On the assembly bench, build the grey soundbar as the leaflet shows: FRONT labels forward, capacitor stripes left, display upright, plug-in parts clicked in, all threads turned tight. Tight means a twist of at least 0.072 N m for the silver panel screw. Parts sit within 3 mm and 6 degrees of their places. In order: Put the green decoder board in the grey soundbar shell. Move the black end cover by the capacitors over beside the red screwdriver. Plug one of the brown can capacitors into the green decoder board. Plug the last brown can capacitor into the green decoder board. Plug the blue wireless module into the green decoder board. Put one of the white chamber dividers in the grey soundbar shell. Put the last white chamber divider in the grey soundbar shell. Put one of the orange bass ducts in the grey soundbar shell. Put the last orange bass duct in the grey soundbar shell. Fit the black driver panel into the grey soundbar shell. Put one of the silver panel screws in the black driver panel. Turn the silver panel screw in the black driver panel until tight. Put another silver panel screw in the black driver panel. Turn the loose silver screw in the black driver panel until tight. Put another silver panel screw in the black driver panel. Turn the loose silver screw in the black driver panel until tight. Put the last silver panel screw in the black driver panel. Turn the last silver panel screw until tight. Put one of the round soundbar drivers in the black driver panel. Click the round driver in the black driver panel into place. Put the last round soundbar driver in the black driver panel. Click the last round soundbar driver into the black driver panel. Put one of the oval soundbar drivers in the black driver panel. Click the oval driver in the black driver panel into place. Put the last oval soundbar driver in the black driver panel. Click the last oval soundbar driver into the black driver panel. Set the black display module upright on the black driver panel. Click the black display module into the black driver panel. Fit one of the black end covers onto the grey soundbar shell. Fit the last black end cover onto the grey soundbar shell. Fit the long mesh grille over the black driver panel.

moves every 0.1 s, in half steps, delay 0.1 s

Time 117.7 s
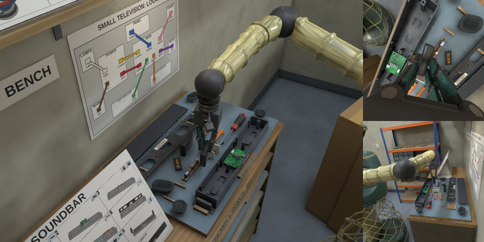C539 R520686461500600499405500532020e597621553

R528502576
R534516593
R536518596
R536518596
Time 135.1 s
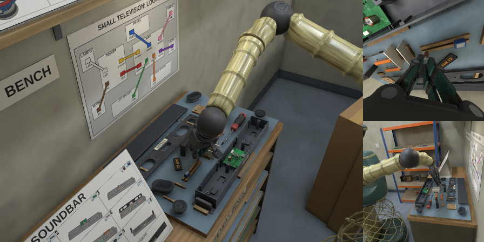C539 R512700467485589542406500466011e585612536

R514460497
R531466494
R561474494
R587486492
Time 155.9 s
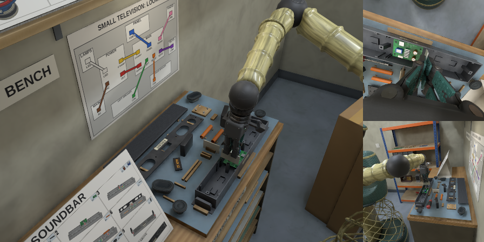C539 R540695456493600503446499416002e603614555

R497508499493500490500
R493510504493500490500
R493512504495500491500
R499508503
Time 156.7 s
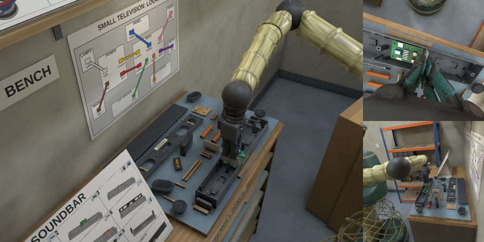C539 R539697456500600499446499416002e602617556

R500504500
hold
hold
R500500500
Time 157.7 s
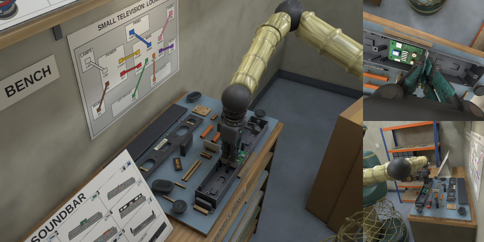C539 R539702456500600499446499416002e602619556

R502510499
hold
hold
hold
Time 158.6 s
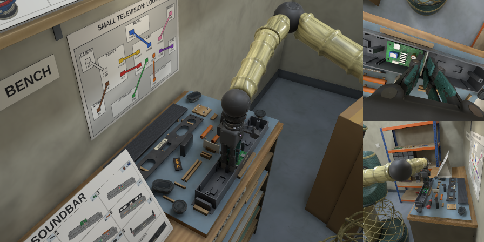C539 R539704456500600499446499416012e601620556

R495470507
R485462526500500500506
R469472556
R457490576500500500512
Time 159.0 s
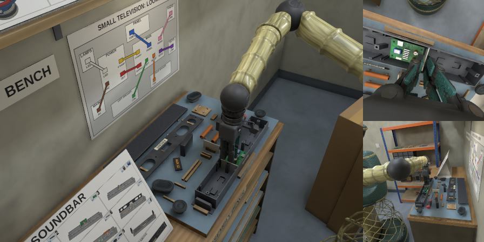C539 R537698460500600499446499416017e605618558

R449502587
R454506582503500501504e523520522
R460508569
R470510550
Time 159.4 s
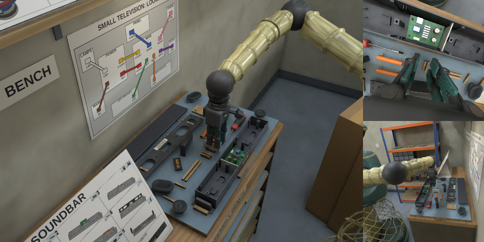C539 R527698478500600499446499416029e611621563

R480508531
R490504515
R496500505
hold
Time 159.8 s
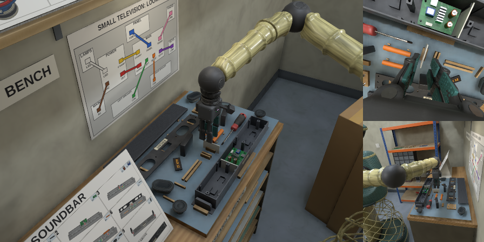C539 R523700485500600500446499416029e611622564

R500498500
hold
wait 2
R509512495500500500491
R516524491500500500486
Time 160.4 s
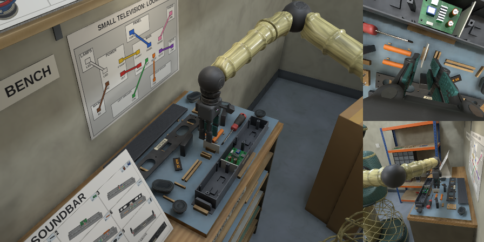C539 R524702484500600500446499416024e611622564

R516528491
R512524493
R507520496
R504514498
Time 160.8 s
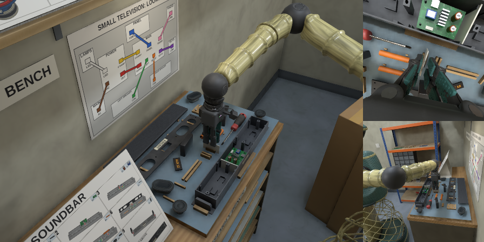C539 R526706483500600500446499416015e611624565

hold
R499502498
R499500498500500500485
hold
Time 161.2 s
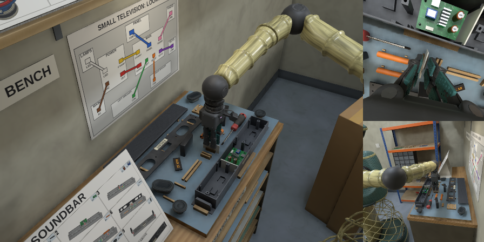C539 R526707483500600500446499416007e611624564

hold
hold
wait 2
R500478500
R502458499
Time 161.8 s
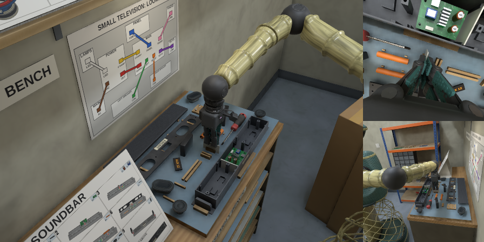C539 R526706483500600500446499416002e612624565

R504446498
R508446498
R523452497
R544462492
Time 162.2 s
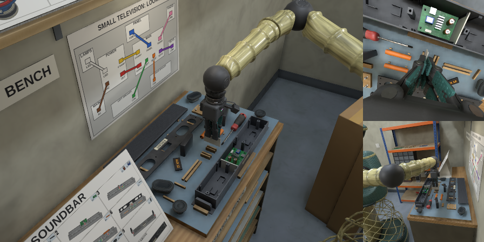C539 R528696483499600500445499416002e615619565

R574476489e539498522
R594488488e549504528
R592500489e546508525
R577508490
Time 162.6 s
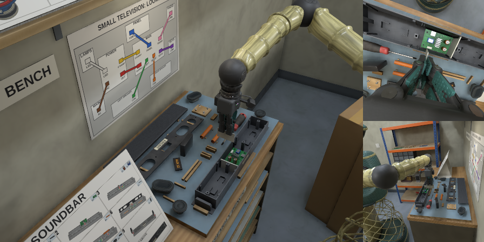C539 R544691481499600500446499416002e625619571

R552510490
R528506494
R514502497
hold
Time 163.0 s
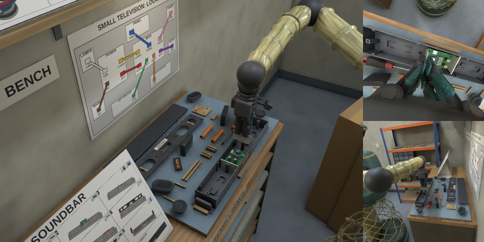C539 R554693479499600500446499416002e628620573

R504500498
hold
hold
hold
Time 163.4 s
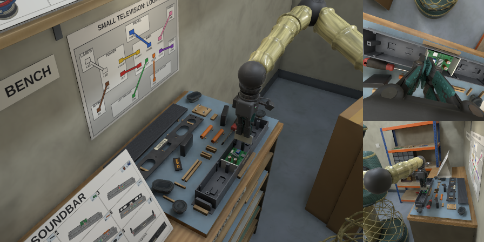C539 R554693479500600499445499416002e628620573

hold
R502500499506500506500
R504502498510500510500
R503506496507500510500
R503508496506500506500
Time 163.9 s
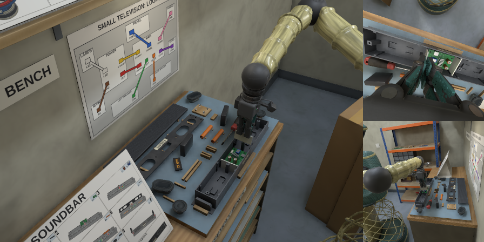C539 R555693479494600504446500416002e628619572

R505506497
R505504497500500500500
R501504497494500494500
R497508499492500489500
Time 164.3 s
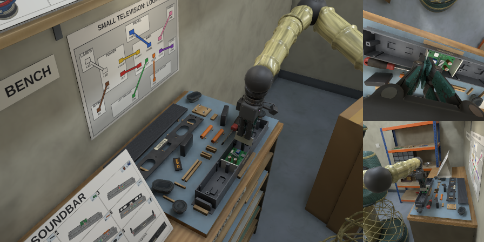C539 R555695478496600503446500416002e628619572

R495512503494500489500
R496512505496500493500
R497506504
R499504503
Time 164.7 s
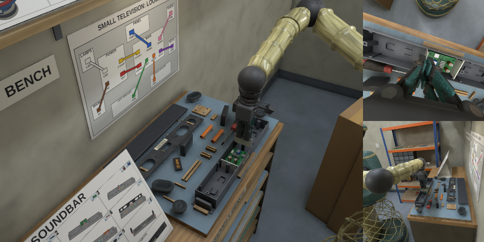C539 R555697479500600500446500416002e627621573

R499502498
R497502495
R498504496
R500504500
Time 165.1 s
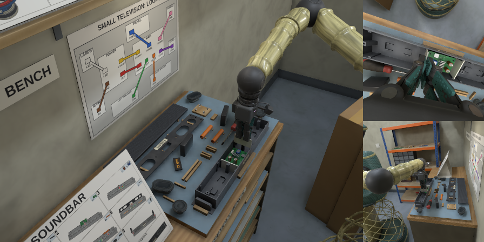C539 R554698479501600500446501416002e627621572

hold
hold
hold
R500516500
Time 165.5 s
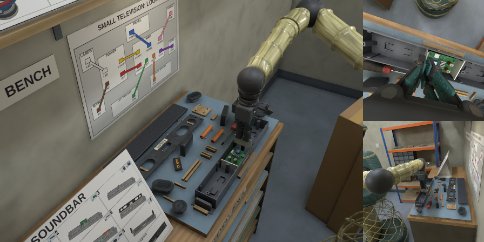C539 R554698479500600500446500416002e627621572

R500530500
R500530500
R501520497
R501510497
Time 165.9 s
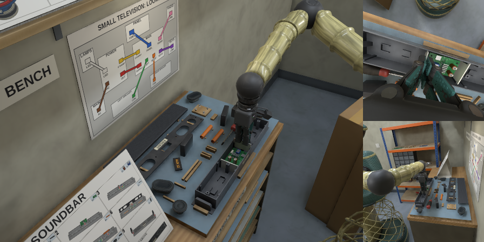C539 R554704479500600500446500416002e626623572

hold
hold
R500500500500500500510
R500500500500500500506
hold
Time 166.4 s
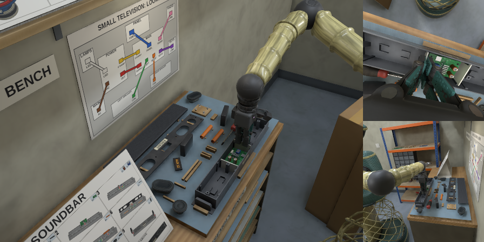C539 R554704479500600500446500416012e626623572

hold
R500496500
R498480501500504500500
R496466505500512500505
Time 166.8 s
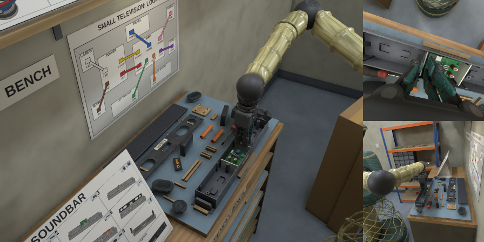C539 R554702479500600500445500417012e626622572

R489470513500528500500e507494501
R479486520500546500507e506500503
R469500531500566500500e506500503
R464504538500578500507e506502503
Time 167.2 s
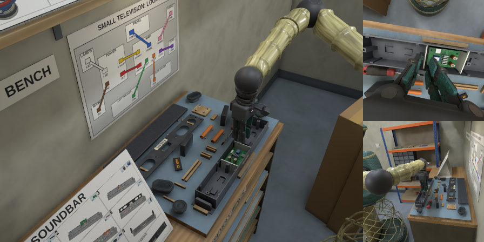C539 R551699483500600500425500434023e628621573

R462504539500584500500e503502501
R463506541500586500506e503500501
R463506541501584502500e503500501
R462506539501582502505
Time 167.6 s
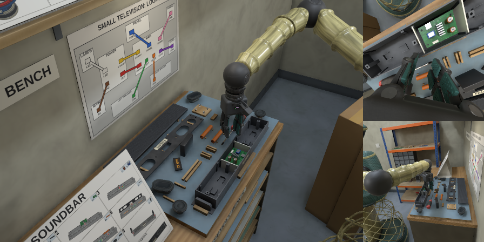C539 R542700493500600499400500498036e629622573

R466504534500576500500
R472506531502566499500
R477512524503552501500
R484518516501536502500
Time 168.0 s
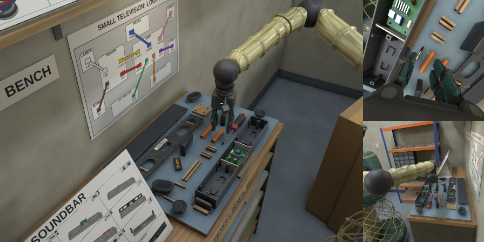C539 R535702500500600499411501546042e628621573

R491522509501520502500
R497520504500508500503
hold
R501504497
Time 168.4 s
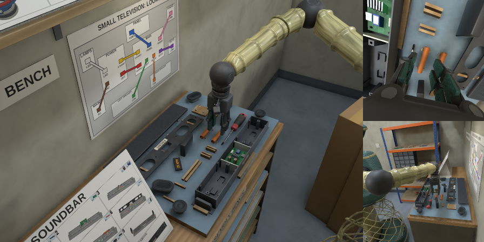C539 R534706501500600499416501555044e627622573

hold
hold
hold
R500512500500500500484e499512503
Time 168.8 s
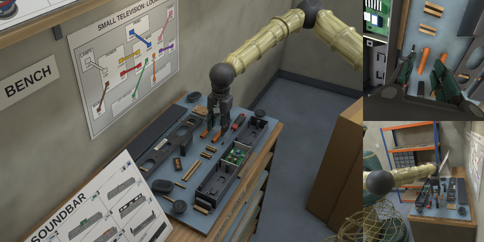C539 R534706501500600499416501554045e627622573

R500526500500500500481
R502532499
R502528499
R502520499
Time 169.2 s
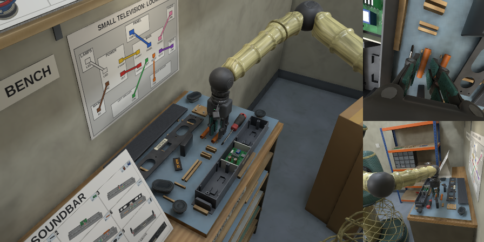C539 R535712501500600499416501554026e626625573

R500512500
R499506498
hold
hold
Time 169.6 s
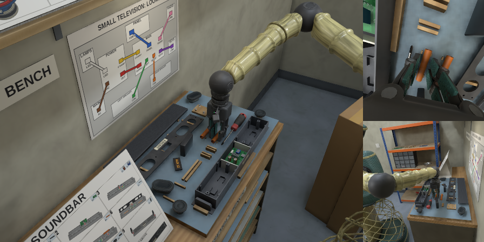C539 R534714501500600499416501554026e626626573

R502500499501500502483
hold
hold
hold
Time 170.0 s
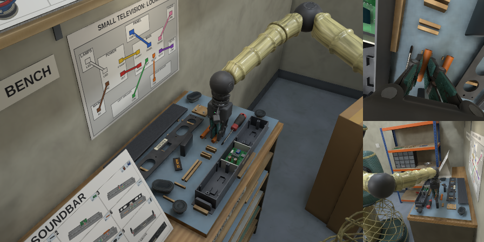C539 R535714501499600500416500554015e626626573

hold
hold
R504476498
R512456498
R537446493
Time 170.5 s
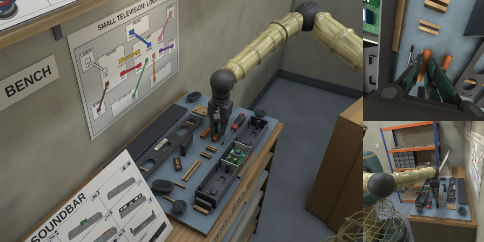C539 R536710501499600500416500554015e628624574

R562448489
R580450488e560496522
R592454489e564502522
R592460489e563502520
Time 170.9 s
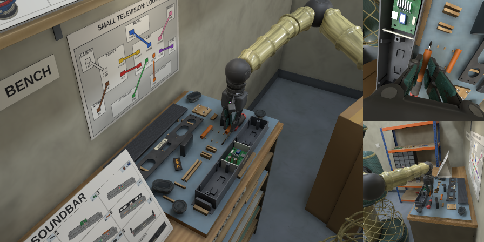C539 R554698499498600500416499554015e641623578

R582468487e558502519
R562494489e539508513
R542520493e519514506
R520528496
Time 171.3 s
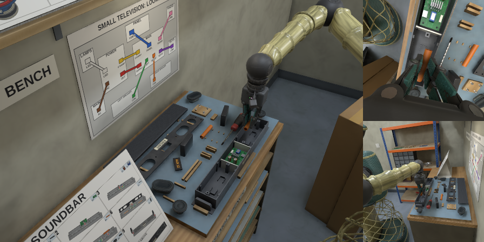C539 R565697497499600500416499554015e650624581

R506522499
R502512499
R500506500
R500502500
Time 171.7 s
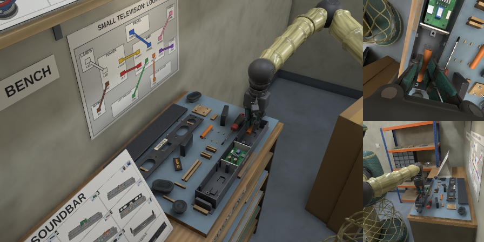C539 R566700497499600499416500554015e650626582

hold
hold
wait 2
R501522497
R500544496
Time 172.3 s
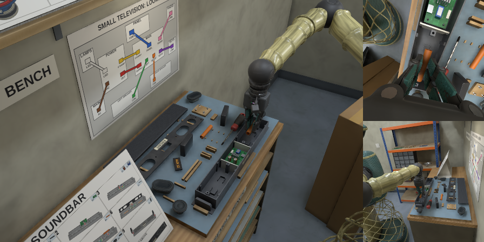C539 R566702497499600499416500554015e650626582

R501550497
R499544498
R500530500500500500500
R502518499
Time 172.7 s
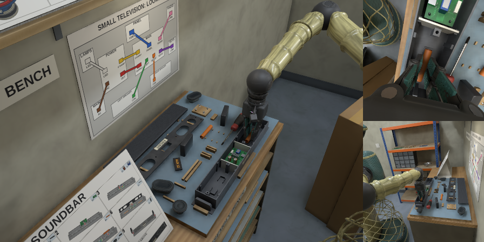C539 R566712497500600499416500554015e647628582

R501508497
hold
hold
R500502500
R500502500500500500510
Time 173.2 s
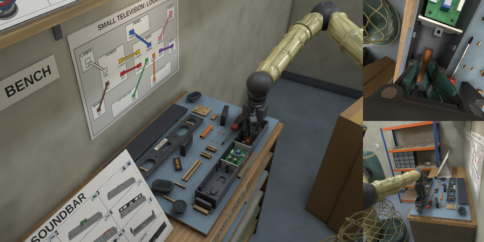C539 R566712497500600500416500554015e647628582

R500502500500500500507
hold
hold
R500498500
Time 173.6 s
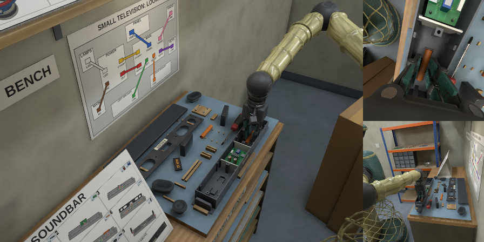C539 R566712497500600500416500554022e647629582

R501478497
R499454498
R497440499
R488440502500500500505e504486498
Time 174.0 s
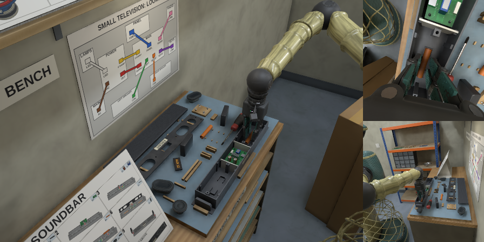C539 R566706497500600500416500554022e649626581

R460460510e482488492
R430482518499500498510e460484485
R408498523e444488480
R398510526500500500505e438496479
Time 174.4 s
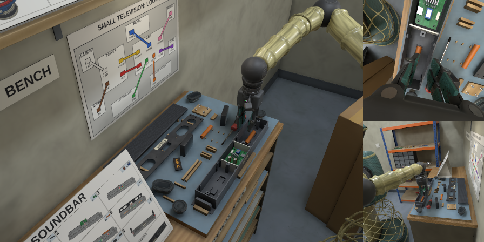C539 R555699500500600499416501554033e642623579

R396520527
R398524526501500502504
R411522521
R427520517
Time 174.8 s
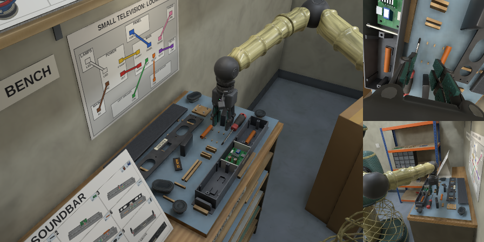C539 R534703506501600499416501554043e628623573

R450516513
R470510507
R486504503
hold
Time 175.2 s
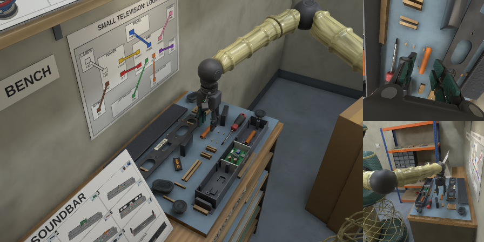C539 R524706508500600499416501554043e623623571

hold
hold
hold
R500514500500500500487
